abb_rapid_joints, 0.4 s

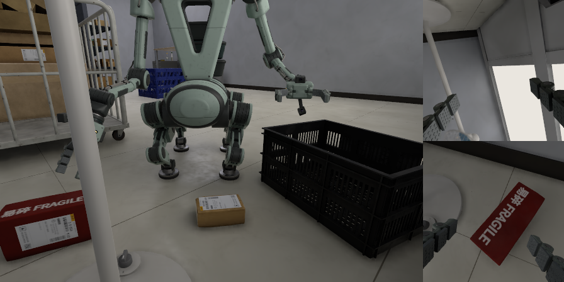R joints 1 8 0 86 -9 -55 42, 575 -321 195, 54 -23 -81, -55 -82 -13, 116. L joints -39 23 14 110 -32 19 -124, 450 339 392, 97 -21 -8, 21 98 2, 116. Torso joints 20. Camera 1146 105 487, -95 -4 -31, -4 100 -1
T_ROB_R: MoveAbsJ [1.2,7.7,-0.5,85.8,-8.6,-54.7,41.7], vmax, fine, tool0;
T_ROB_R: g_MoveTo 116.0;
T_ROB_L: MoveAbsJ [-39.5,23.0,14.2,110.4,-32.1,19.4,-124.4], vmax, fine, tool0;
T_ROB_L: g_MoveTo 116.0;
Set_torso [19.9];

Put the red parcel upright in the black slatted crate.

T_ROB_R: MoveAbsJ [15.1,7.2,-2.3,68.8,-9.7,-71.4,63.4], vmax, fine, tool0;
T_ROB_L: MoveAbsJ [-39.4,22.9,14.2,110.3,-32.1,19.5,-124.4], vmax, fine, tool0;
